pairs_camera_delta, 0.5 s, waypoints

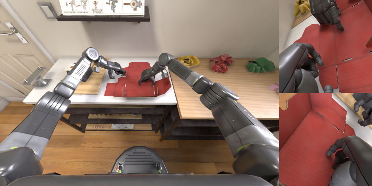R 49 -60 695, 1 59 80, -100 -1 2, 48, tips 13 4 123, 15 90 123, 6 44 74, -10 40 65, -21 40 59. L -149 -109 690, 8 58 81, -95 29 -12, 26, tips 16 -18 106, 16 -75 107, 6 -43 74, -10 -40 66, -22 -39 60. Base. Camera 536, 0 -60 -80

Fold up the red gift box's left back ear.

R: position x=+7 y=+13 z=+14 rotation rx=-0.5 ry=+0.7 rz=-0.4 grip=+5 thumb thumb_x=+1 thumb_y=-2 thumb_z=+0 index index_x=-1 index_y=+5 index_z=+0 middle middle_x=+0 middle_y=+0 middle_z=+0 ring ring_x=+0 ring_y=+0 ring_z=+1 little little_x=+0 little_y=+0 little_z=+1 | L: position x=-2 y=-2 z=+45 rotation rx=+0.5 ry=-0.4 rz=-1.0 grip=+1 thumb thumb_x=+0 thumb_y=+0 thumb_z=+0 index index_x=+0 index_y=+0 index_z=+1 middle middle_x=+0 middle_y=-1 middle_z=+0 ring ring_x=+0 ring_y=+0 ring_z=+0 little little_x=+0 little_y=-1 little_z=+0 | base forward=+0 left=+0 turn_left=+0.0
